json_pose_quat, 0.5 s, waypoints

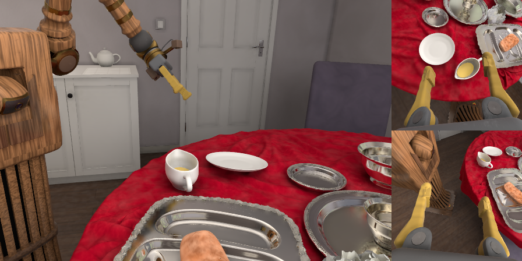R 360 -262 359, -16 80 -58, 98 6 -19, 100. L 440 363 251, 76 -1 -65, 31 -87 38, 100. Camera 936 -365 438, -49 81 -33, 85 53 3
{"right": {"position": [0.360, -0.262, 0.359], "rotation": [0.388, -0.641, -0.614, -0.247], "gripper": 0.100}, "left": {"position": [0.440, 0.363, 0.251], "rotation": [0.110, 0.880, 0.226, 0.403], "gripper": 0.100}}

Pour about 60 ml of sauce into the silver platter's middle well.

{"right": {"position": [0.358, -0.270, 0.359], "rotation": [0.388, -0.641, -0.615, -0.245]}, "left": {"position": [0.484, 0.311, 0.219], "rotation": [0.082, 0.832, 0.429, 0.341], "gripper": 0.096}}
